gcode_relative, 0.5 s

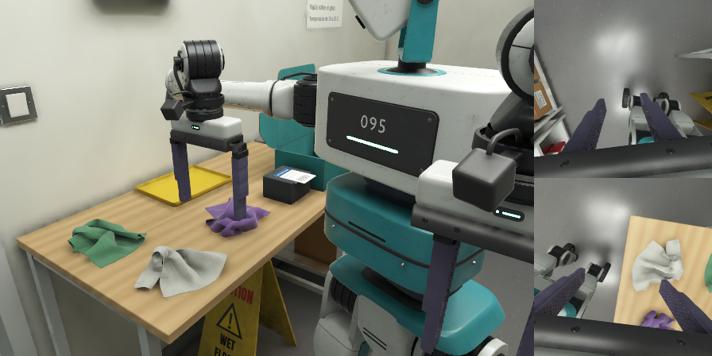R 321 -220 218, 0 0 -100, 34 -94 0, 128. L 314 267 259, 0 0 -100, 26 -96 0, 59. Base. Camera 609 367 536, -54 -75 -38, -81 58 -1

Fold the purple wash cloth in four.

T1 G91 G1 X-0.5 Y-1.0 Z-0.1
T2 G91 G1 X0.1 Y-0.7 Z0.0
M100 (base) 23.6 -2.4 -11.3
